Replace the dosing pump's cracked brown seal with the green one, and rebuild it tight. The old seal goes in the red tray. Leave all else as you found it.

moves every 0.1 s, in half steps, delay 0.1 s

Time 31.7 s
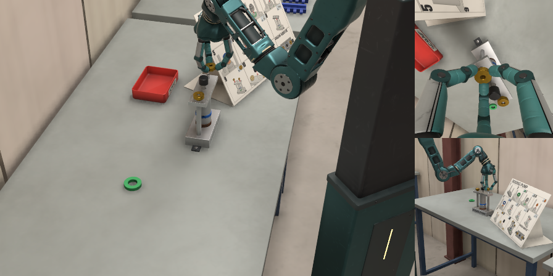C538 R509719619500600500527500404023t500479652i516509652m482511653e558695566

R569536524500512500500t500520490i480488487m525484484
R569554524500512500500m525484484
R567566522501512498500m525483484
R567574522501512498500i480488488m524484484
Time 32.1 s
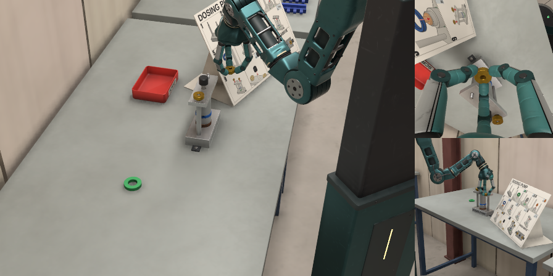C538 R524726624499600500519500402023t500480652i515509651m482511653e567697563

R569578524500512500500m524483484
R566578524500512500500i481488488m524483484
R564580523501512498500m524483484
R555578519503510499500m524483484
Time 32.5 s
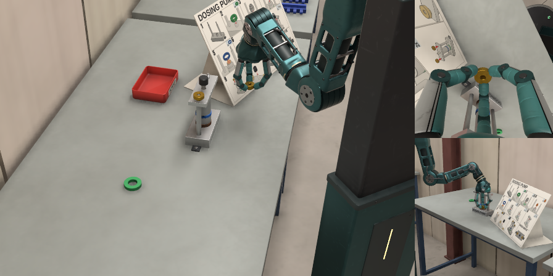C538 R539743630500600499509499400023t500480652i515509651m482511653e574699557

R540572513503506499500m524483484
R521558508501504498500m524483484
R508544503m524483484
R502528501m524482484
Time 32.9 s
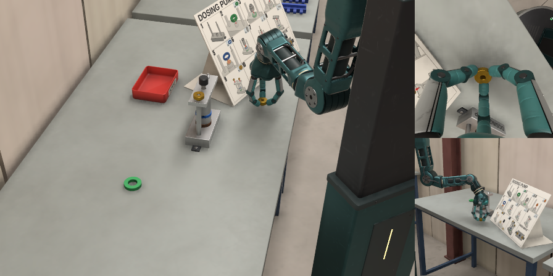C538 R548759633500600499504499400023t500480652i515509651m482511653e576699555

R500516500502500501500m524482484
R498508499i481489489m524482484
Rt499520490m524482484
Rt499520490m523482484
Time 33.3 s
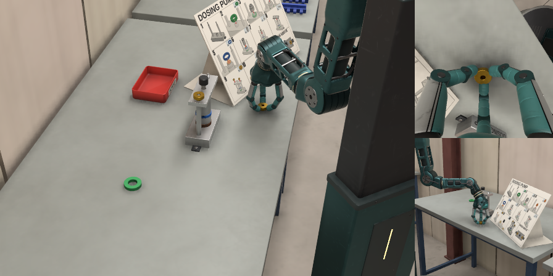C538 R548762633500600500504500400023t500480652i516509651m482511653e576699555

Rt499520490m523482484
Rt499520490m523482484
Rt500510496i490494495m512490494
Rt500501500i499500500m500500501
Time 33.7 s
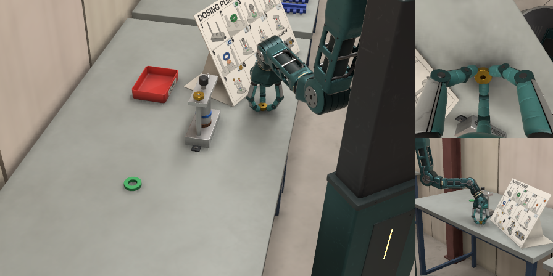C538 R548762633500600501504501400024t500479652i516509651m482511653e577699555

Rt500499500i501500500m499500500
Rt500498500i501501500m499501500
Rt500498499i501501499m499501499
Rt500498500i502501500m498501500
Rt500497500i503502500m497502500
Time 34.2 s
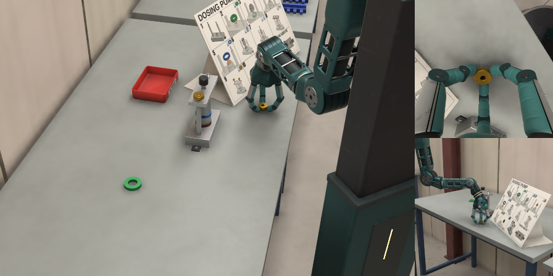C538 R548763633500600500504500400028t500476652i518510651m480512652e577699555

R500500500t500498500m496502500
Rt500499500i501501500
Rm497502500
hold
hold
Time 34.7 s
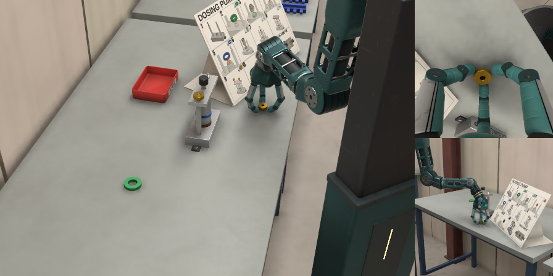C538 R548763633500600500504500400034t500474652i520512652m476514652e576699555

hold
Rm500500501
R499500502m501499501
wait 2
Rm501499500
hold
R500500500
R500488500
R500472500
R497452498i501501501
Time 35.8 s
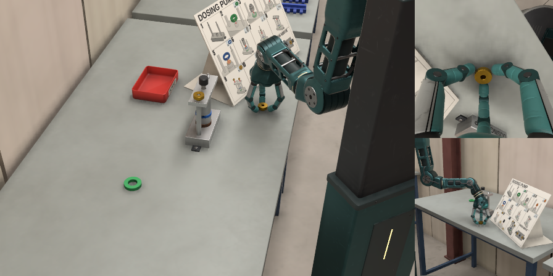C538 R548762633500600500504500400033t500474652i520512652m477513653e576699555

R492434494500496500500i502501501
R478424480498488499500t500499500
R459422464498480499500
R445428452500474500500
